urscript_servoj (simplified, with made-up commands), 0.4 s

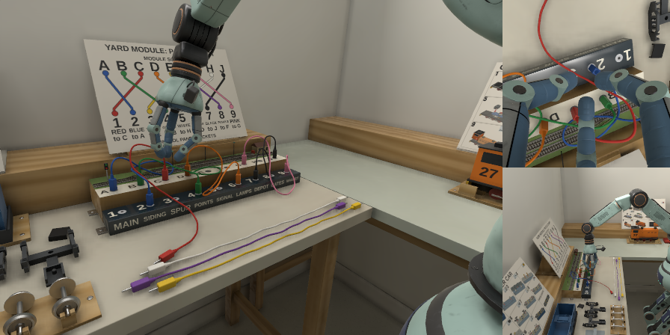R joints -7 34 84 20 58 -53, 526 141 152, -9 30 -95, 68 72 16, 21, tips 0 -19 147, 16 9 146, -16 10 146. Torso joints 271. Base. Camera -39 349 326, 76 -56 -33, -58 -81 4
servoj([-0.1165, 0.6009, 1.4693, 0.3524, 1.0207, -0.9168])
rq_move(217)
set_thumb([0.000, -0.019, 0.147])
set_index([0.016, 0.009, 0.146])
set_middle([-0.016, 0.010, 0.146])
set_torso([0.271])
set_base([0.000, 0.000, 0.0000])

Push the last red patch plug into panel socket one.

servoj([-0.0526, 0.5615, 1.7827, 0.7028, 0.9649, -1.2991])
rq_move(216)
set_index([0.017, 0.010, 0.147])
set_middle([-0.017, 0.010, 0.147])
